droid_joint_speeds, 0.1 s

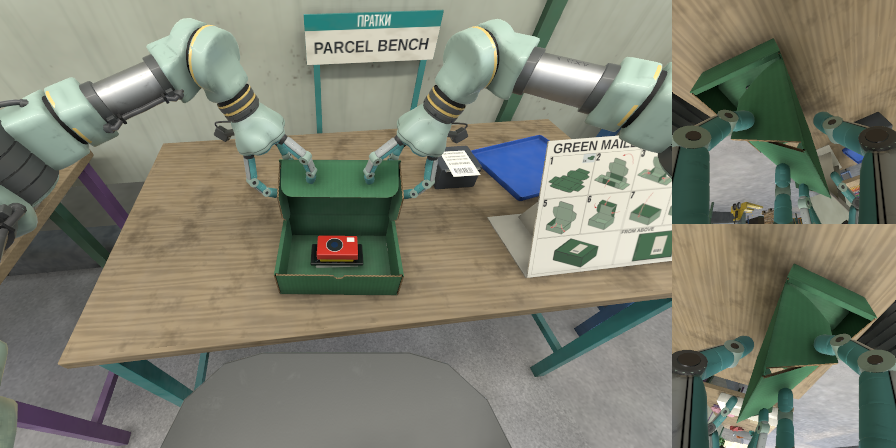R joints 99 35 -94 89 -96 85 36, 557 -105 218, 4 39 -92, -99 14 1, 71, tips 0 -43 147, 38 21 146, -38 24 146. L joints 90 32 -79 87 -109 97 33, 559 88 219, 3 -39 -92, 99 12 -1, 71, tips 0 43 147, 38 -21 147, -37 -23 147. Torso joints 356. Base. Head 0 48. Camera 105 0 588, 67 0 -75, 0 -100 0

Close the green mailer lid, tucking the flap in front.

[0.01, 0.00, -0.06, 0.23, -0.03, 0.06, -0.06, 0.50, 0.000, 0.000, 0.000, 0.000, 0.000, 0.000, -0.001, -0.012, -0.001, 0.05, 0.01, -0.13, 0.25, -0.05, 0.09, -0.07, 0.51, 0.000, 0.000, 0.000, -0.007, -0.012, -0.001, 0.000, 0.000, 0.000, 0.000, 0.000, 0.000, 0.00, 0.00, 0.00]
